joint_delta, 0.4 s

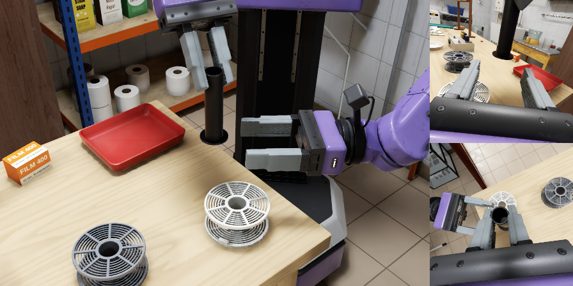R joints 128 37 59 98 85 52 18, 621 -93 210, 56 31 -77, 49 -87 0, 24. L joints 90 25 59 71 59 -55 62, 615 -39 106, 17 -99 3, -99 -17 0, 65. Torso joints 653. Camera 1188 -20 539, -79 -10 -61, -12 99 -1

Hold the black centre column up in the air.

R494489516487522504464476 L493443514460506527497500
